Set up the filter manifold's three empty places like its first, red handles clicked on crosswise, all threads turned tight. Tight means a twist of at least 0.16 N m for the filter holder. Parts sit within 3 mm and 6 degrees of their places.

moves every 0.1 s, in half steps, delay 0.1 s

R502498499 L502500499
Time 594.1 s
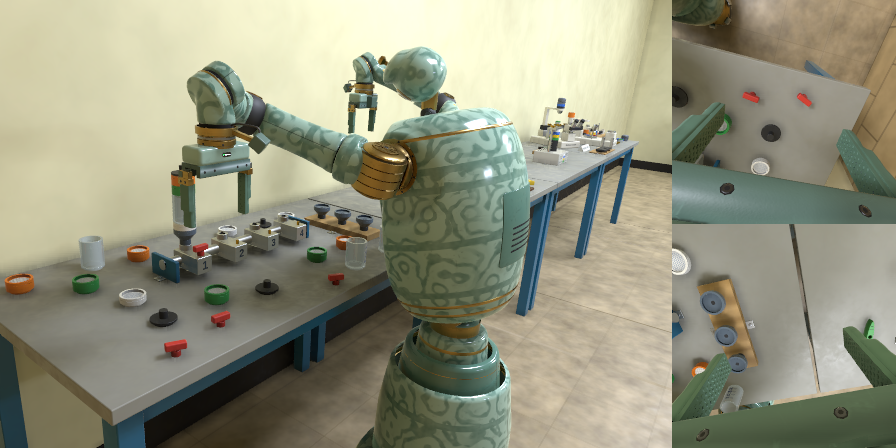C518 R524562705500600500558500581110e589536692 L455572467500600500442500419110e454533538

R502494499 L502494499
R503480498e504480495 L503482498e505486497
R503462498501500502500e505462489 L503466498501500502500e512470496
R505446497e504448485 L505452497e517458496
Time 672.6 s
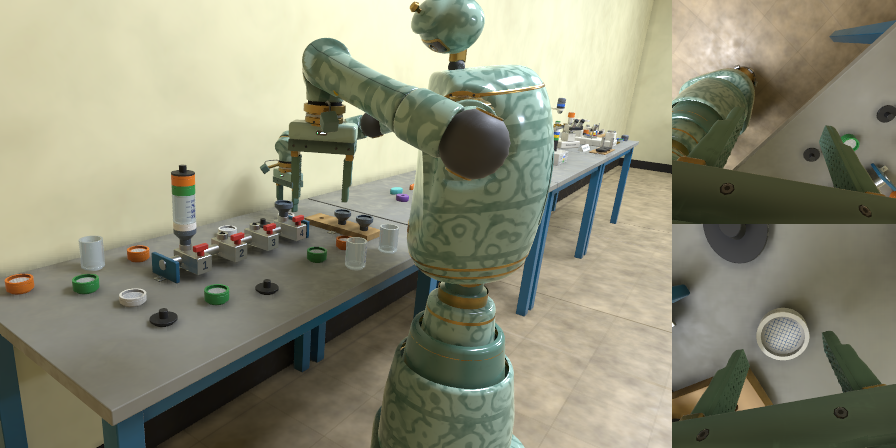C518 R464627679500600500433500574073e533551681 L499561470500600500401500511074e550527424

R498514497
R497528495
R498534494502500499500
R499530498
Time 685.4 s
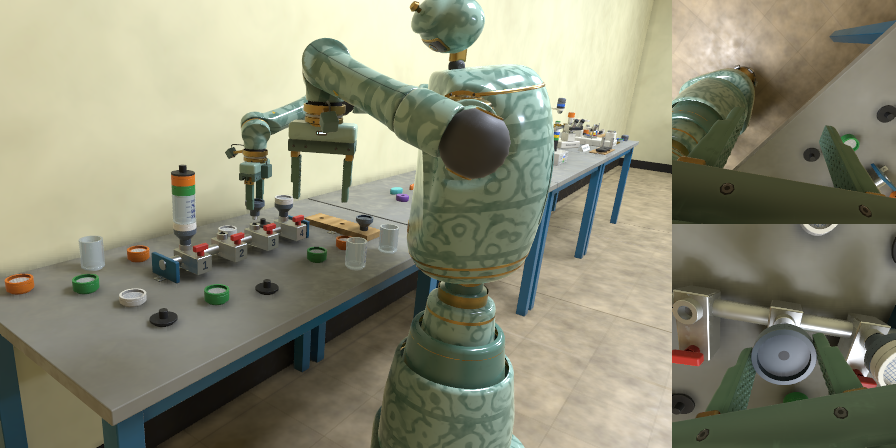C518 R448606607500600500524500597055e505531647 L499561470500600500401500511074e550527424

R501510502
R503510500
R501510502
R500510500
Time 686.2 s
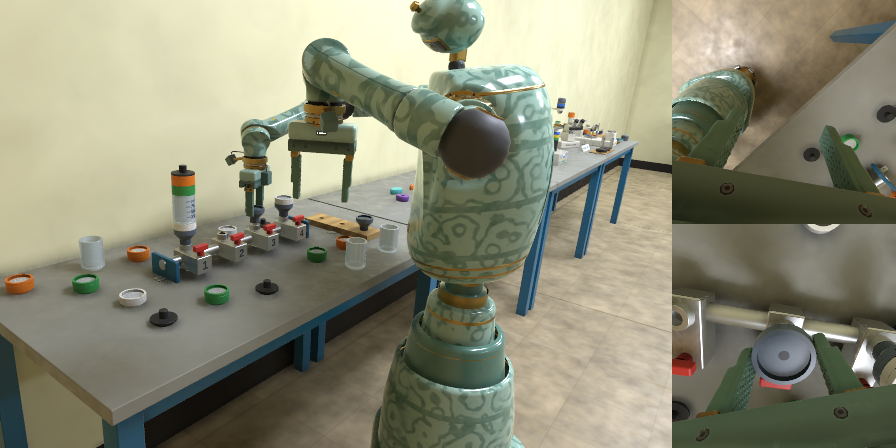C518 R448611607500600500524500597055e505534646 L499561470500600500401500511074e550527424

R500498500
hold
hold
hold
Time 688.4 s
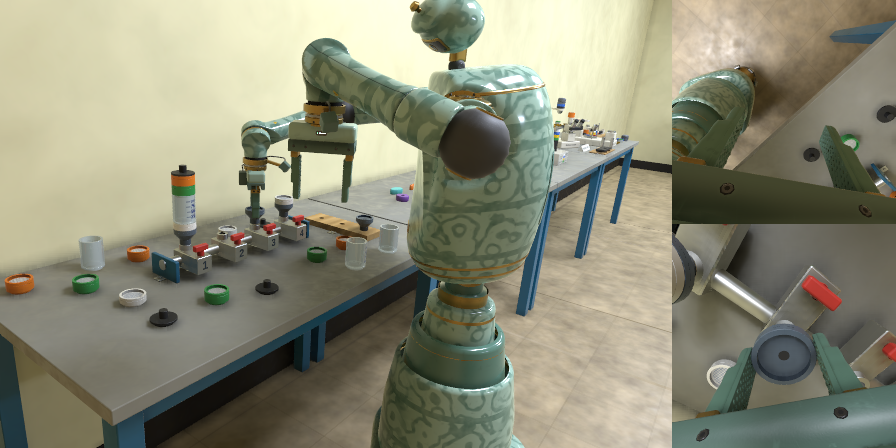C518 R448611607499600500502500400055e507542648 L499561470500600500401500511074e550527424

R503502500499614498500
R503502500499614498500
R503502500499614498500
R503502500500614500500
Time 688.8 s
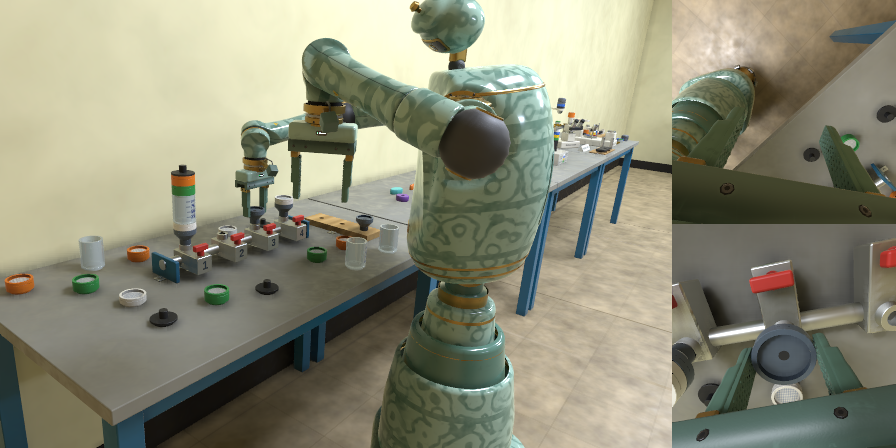C518 R448611607500600500428500431055e507545648 L499561470500600500401500511074e550527424

R503502500500614500500
R504502502500614500500
R504502502500614500500
R504502502499614498500
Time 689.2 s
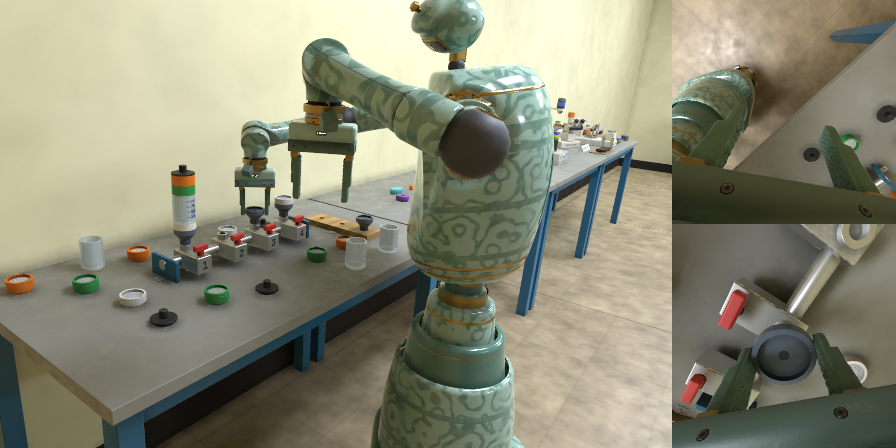C518 R448611607500600500400500505055e508549648 L499561470500600500401500511074e550527424

R503502500499614498500
R503502500500612497500e507526493
R504502502500612497500
R504502502499606498500
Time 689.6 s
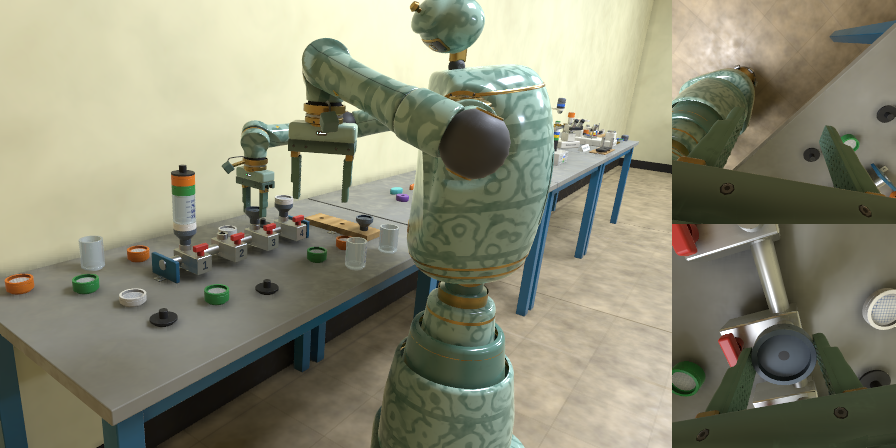C518 R448611607500600500435500576055e509553647 L499561470500600500401500511074e550527424

R504502502500570500500
hold
hold
hold
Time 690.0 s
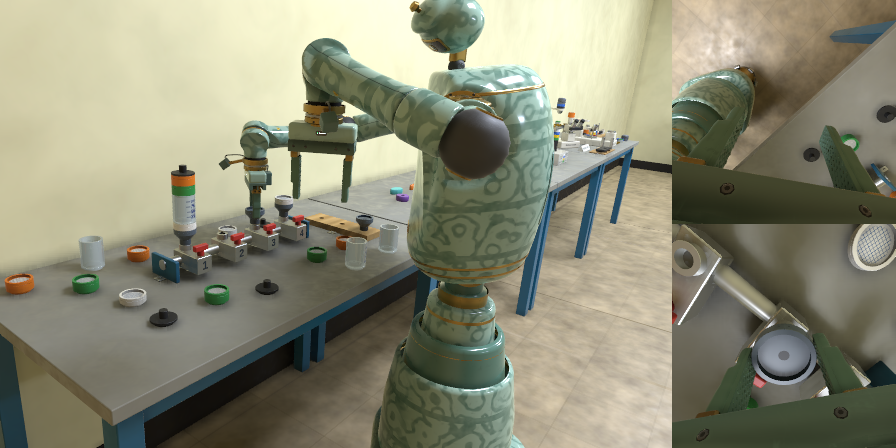C518 R448611607499600500471500596055e510555646 L499561470500600500401500511074e550527424

R501498502500500500500
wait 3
R501498502500500500500
hold
hold
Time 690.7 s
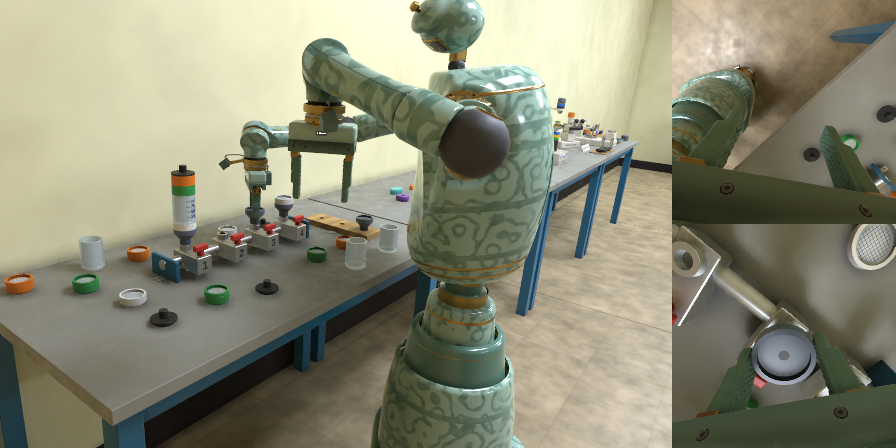C518 R448611607500600500472500596055e510555646 L499561470500600500401500511074e550527424

hold
R501498502500498500513
hold
hold
hold
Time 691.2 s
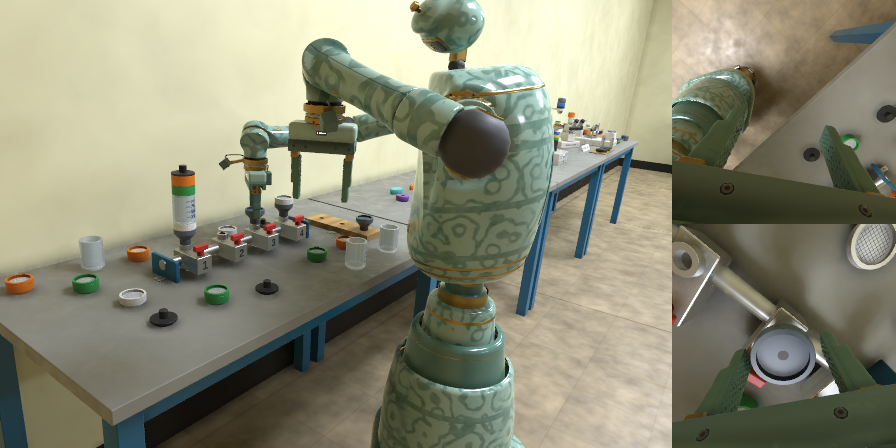C518 R448611608500600500472500596068e510555646 L499561470500600500401500511074e550527424

R500500497500488500500
R502500499500446500500
R502498499499404498500
R500496500500384500500
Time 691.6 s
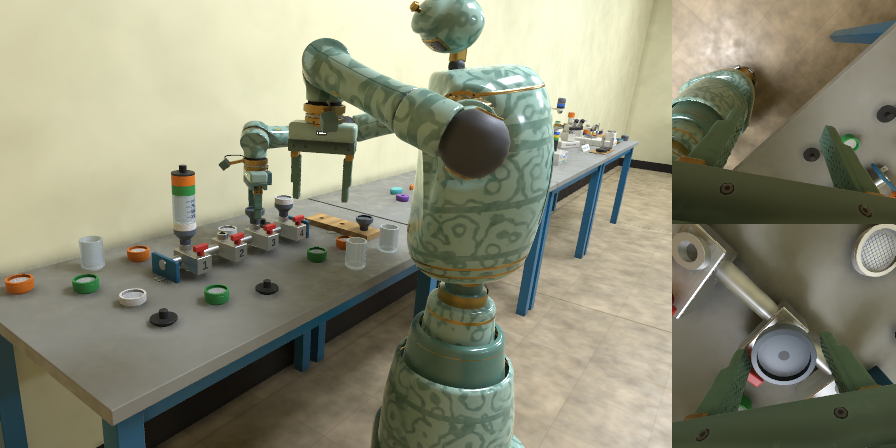C518 R448611607500600500449500586068e509553647 L499561470500600500401500511074e550527424

R500498500500380500500
R500498500498380501500
R500498500498382501500
R503500500500382500500
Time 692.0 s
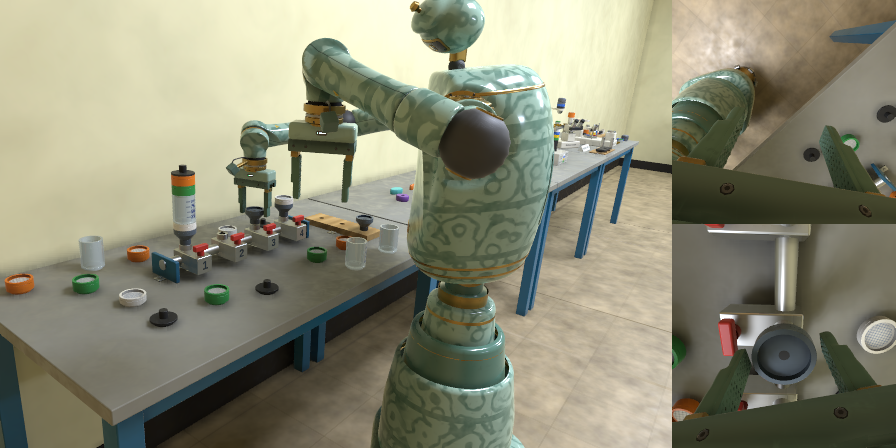C518 R448611607500600500400500507068e508548647 L499561470500600500401500511074e550527424

R502500499500380500500
R500498500500380500500
R500496500498380501500
R500498500500380500500
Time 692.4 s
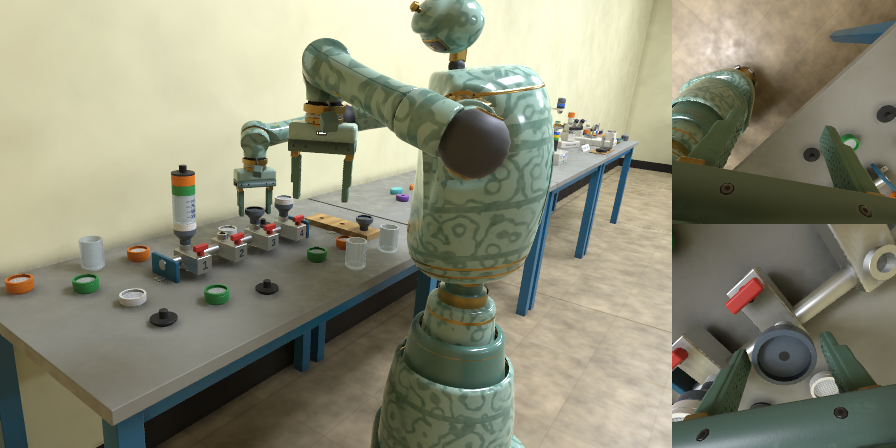C518 R448611607500600500423500436068e507544648 L499561470500600500401500511074e550527424

R500498500500380500500
R502500499500380500500
R502498499498382501500
R500498500498382501500
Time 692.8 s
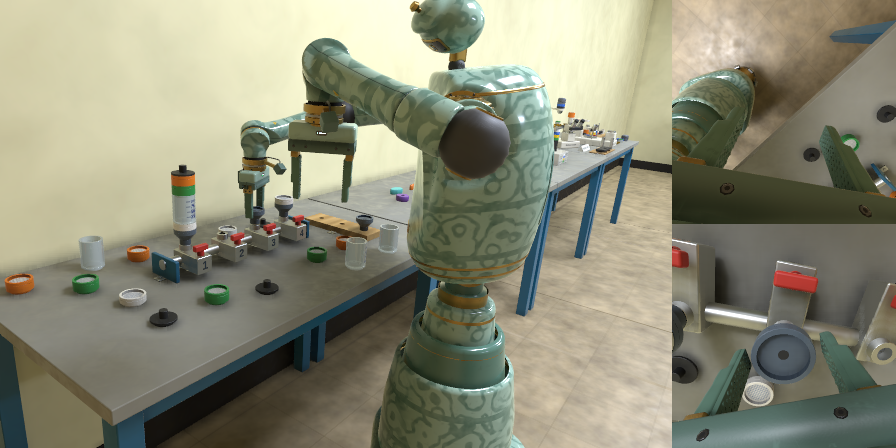C518 R448611607500600501499501400068e506541647 L499561470500600500401500511074e550527424

R501498502500380500500
R500500500500380500500
R502500499500380500500
R500498500500380500500
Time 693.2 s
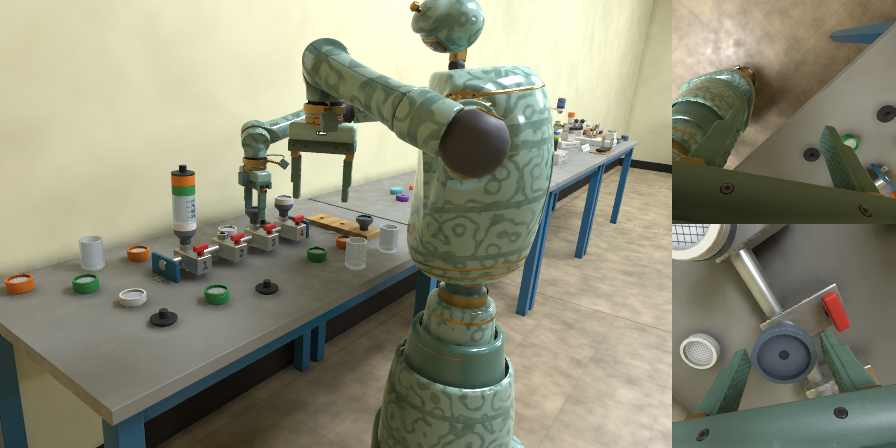C518 R448611607500600500575500434068e506538647 L499561470500600500401500511074e550527424

R500498500500392500500
R500498500500434500500
R501498502500476500500
hold
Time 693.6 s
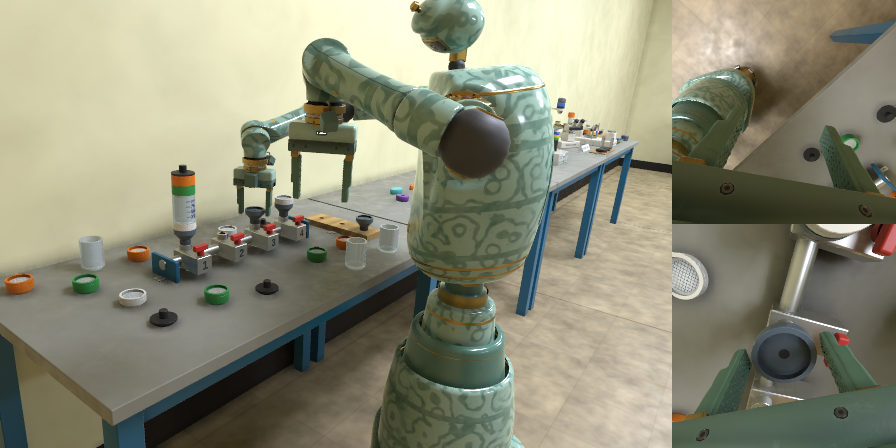C518 R448611607500600501599500490068e506536647 L499561470500600500401500511074e550527424

hold
R502500499500500500482
hold
hold
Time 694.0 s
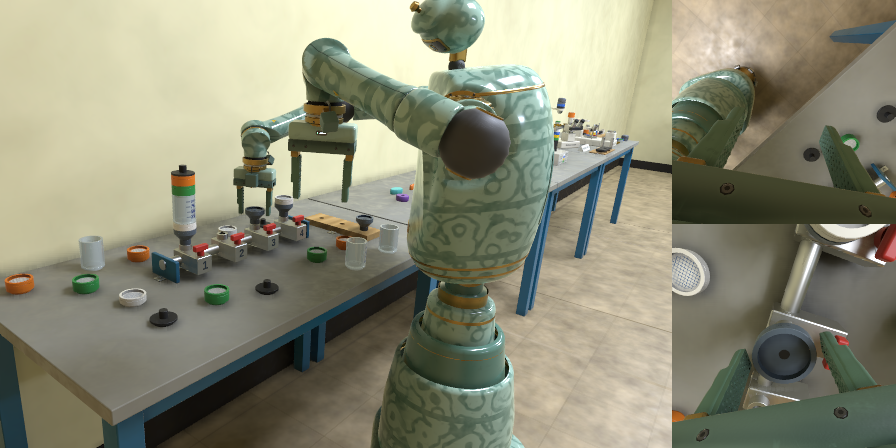C518 R448611607500600500600500490055e506537647 L499561470500600500401500511074e550527424

hold
R500500500500510500500
R500500500500548500495e505512504
R500500500500586500500
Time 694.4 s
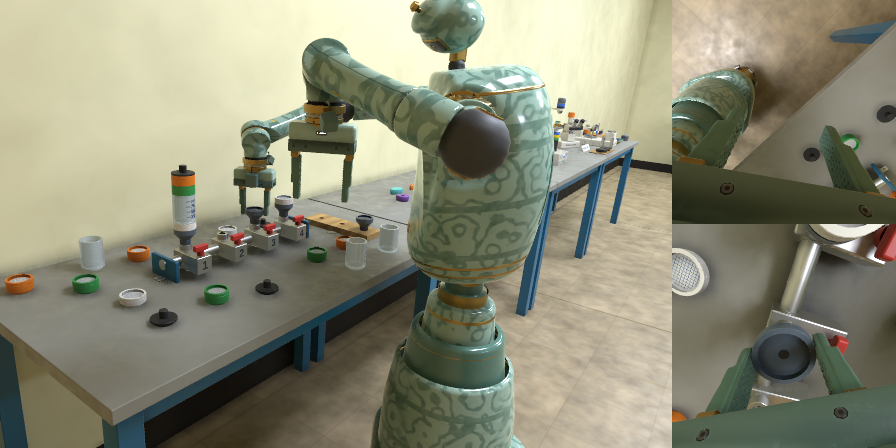C518 R448611607500600501597500477055e506537647 L499561470500600500401500511074e550527424

R500500500499606498500
R500500500498608501500
R500500500500608500500
R500500500500610500500
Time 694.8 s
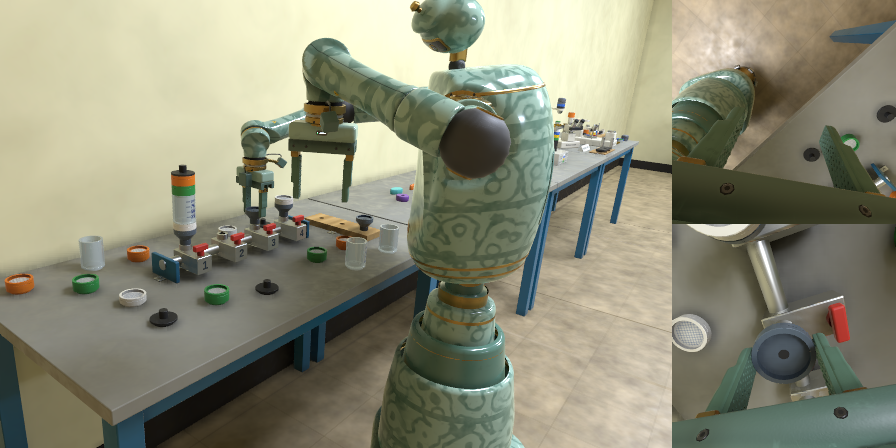C518 R448611607500600500562500421055e506540647 L499561470500600500401500511074e550527424

R502500499500610500500
R502500499500608500500
R502500499500608500500
R502500499500608500500
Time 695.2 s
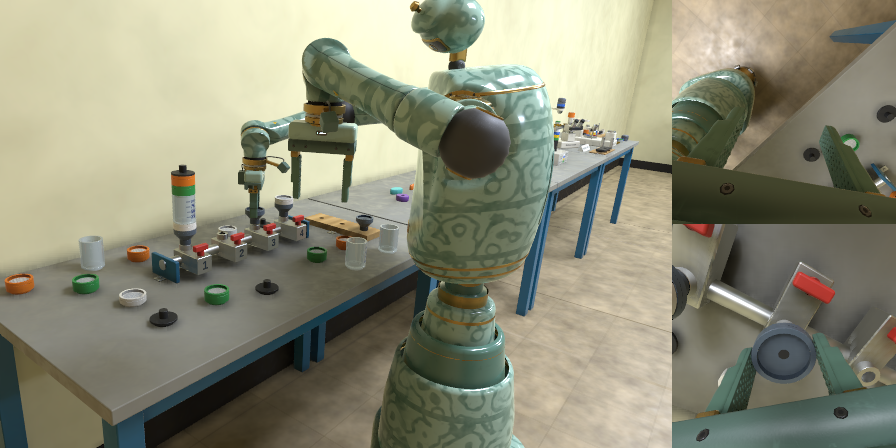C518 R448611607500600500488500401055e507542648 L499561470500600500401500511074e550527424

R502500499500610500500
R502500499500610500500
R502500499500608500500
R502500499500608500500
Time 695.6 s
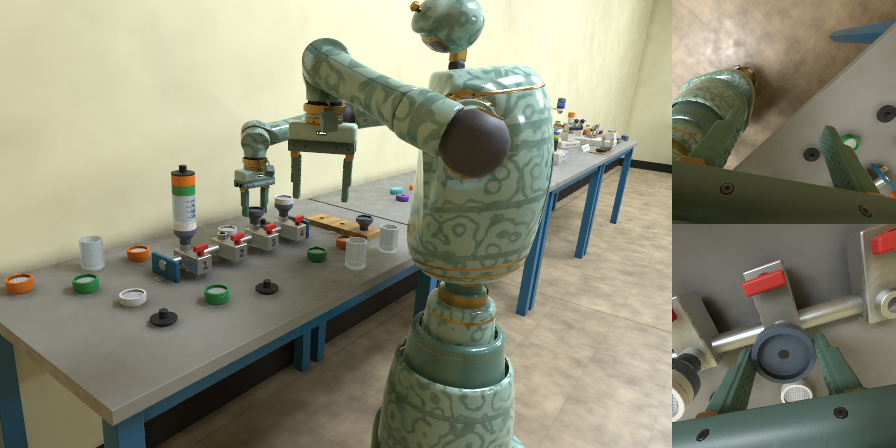C518 R448611607500600500415500447055e507545648 L499561470500600500401500511074e550527424

R502500499500608500500e503522498
R502500499500608500500
R502500499499608498500
R502500499499610498500
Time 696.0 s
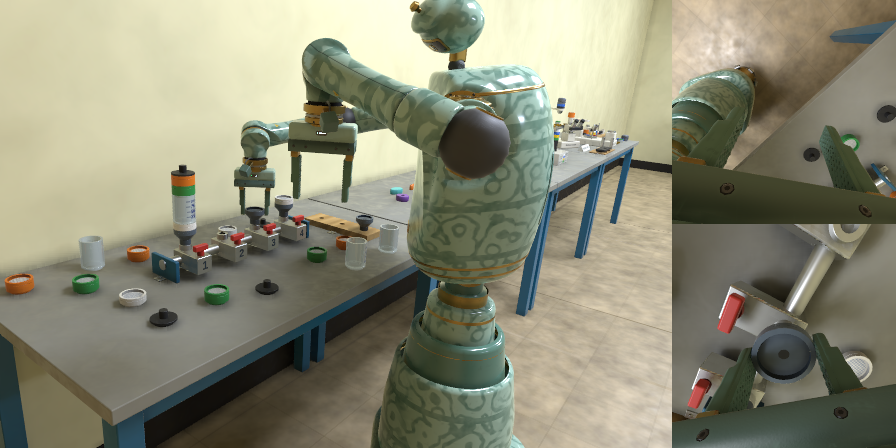C518 R448611607500600500401500512055e508549647 L499561470500600500401500511074e550527424

R502500499500610500500
R502502499499608498500
R502502499499608498500
R502502499499598498500
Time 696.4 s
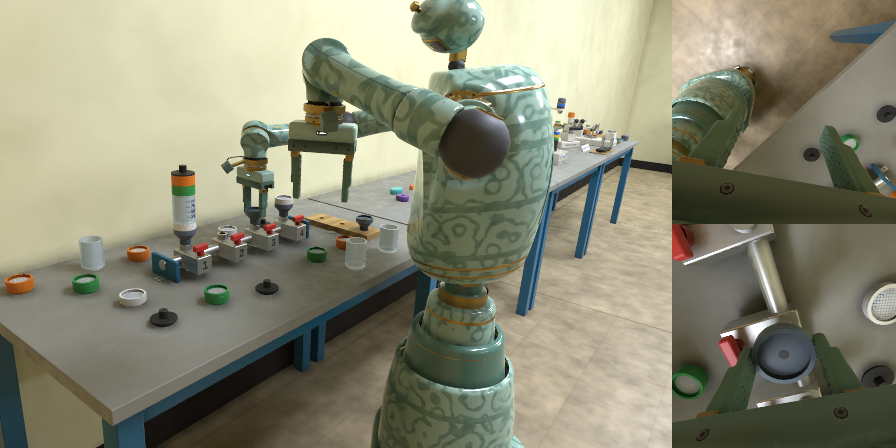C518 R448611607500600500439500579055e509553647 L499561470500600500401500511074e550527424

R500502500499560498500
R500502500500522500500
hold
hold
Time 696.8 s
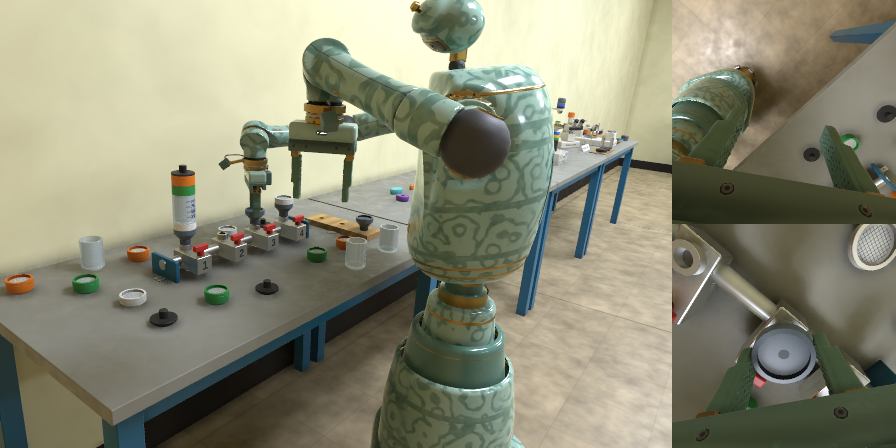C518 R448611607500600500471500596055e509554646 L499561470500600500401500511074e550527424

R500500500500500500500
hold
hold
hold
R500500500500500500500
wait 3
R500500500500500500513
hold
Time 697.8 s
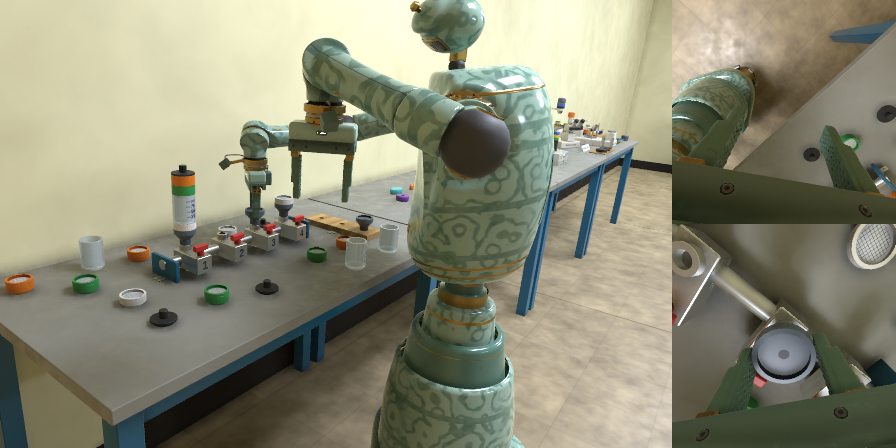C518 R448611607500600500472500596068e509554646 L499561470500600500401500511074e550527424

R500498500500498500500
R502498499500464500500
R503498500500418500500
R501498502498388501500
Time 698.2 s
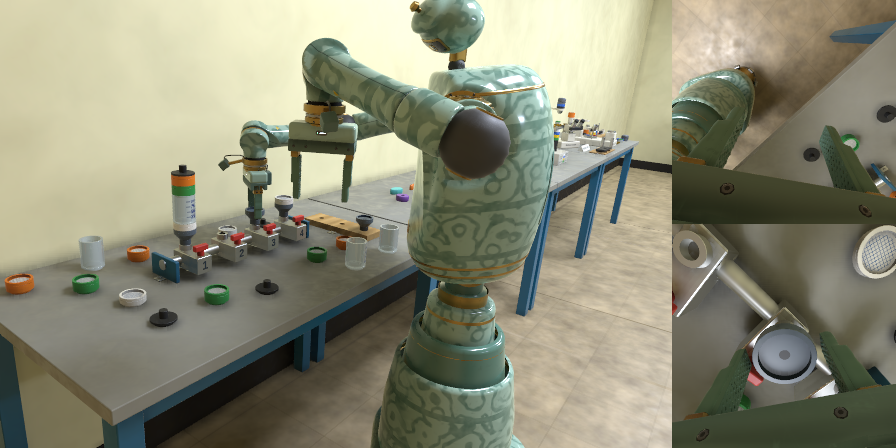C518 R448611607500600500438500579068e509552646 L499561470500600500401500511074e550527424

R500498500497382500500
R500498500500382500500
R500498500500380500500
R500498500500380500500
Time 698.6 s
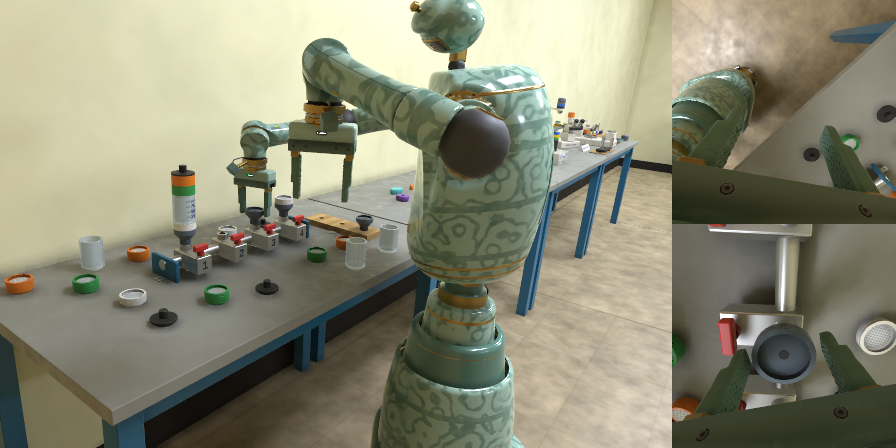C518 R448611607500600500400500504068e508548647 L499561470500600500401500511074e550527424

R500498500498380501500
R502500499498380501500
R500498500500380500500
R500498500500380500500
